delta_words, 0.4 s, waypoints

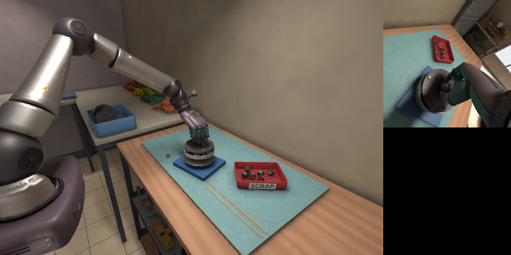R 17 375 701, 0 100 0, 77 0 -64, 16, tips 16 26 124, 17 68 125, 6 45 63, -10 43 56, -22 42 51. Base. Camera 502, -1 41 91, 100 3 0

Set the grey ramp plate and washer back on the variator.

R up 1 tipaway 0 open 5t500495500i500504500m500500501r500499500l501499501 B500500500
